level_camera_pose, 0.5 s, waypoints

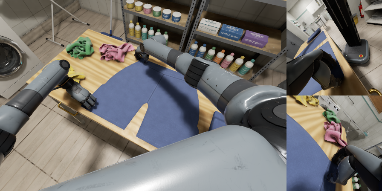R -9 665 658, 4 100 8, -76 -2 64, 41, tips 17 18 124, 26 75 125, 6 75 125, -15 76 121. L -314 666 331, 0 100 0, -89 0 46, 40, tips 17 -18 123, 26 -74 125, 6 -75 125, -15 -76 121. Base. Head -18 60. Camera 1484, 0 87 50, 100 0 0
R498666415504600508424498564041t500500500i500500500m500500500r500500500 L421667333500600500411500546040t500500500i500500500m500500500r500500500 B500500500 E500500

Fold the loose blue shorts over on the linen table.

R499667414504600508424498564000t502532491i499481497m500489498r500493500 L422667332500600500411500546023t501484497i499510498m500506499r501509500
